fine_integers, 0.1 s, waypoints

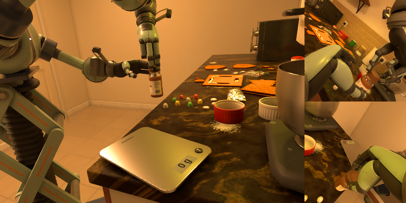R 505 -312 171, 0 0 -100, -36 -93 0, 30, tips 15 22 124, 25 67 126, 6 68 125, -10 42 56. L 491 -249 142, 26 -94 -20, -97 -25 -8, 76, tips 15 -1 125, 21 -92 126, 4 -92 125, -12 -92 122. Camera 269 -941 281, 31 89 -33, 93 -36 -9
50548,-31236,17142,30842,-5783,-30,2999,1514,2244,12443,2495,6696,12558,588,6790,12518,-1002,4215,5622,49091,-24874,14175,15402,-12691,13317,7589,1509,-115,12472,2102,-9236,12577,408,-9173,12528,-1240,-9235,12153

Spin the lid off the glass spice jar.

50554,-31253,17183,30873,-5710,-42,1562,2011,6426,10650,2095,4450,11760,504,4736,11623,-997,4135,5667,49304,-25982,13704,15425,-12680,13267,6996,1510,-415,12472,2102,-8943,12577,407,-8763,12528,-1243,-8825,12155
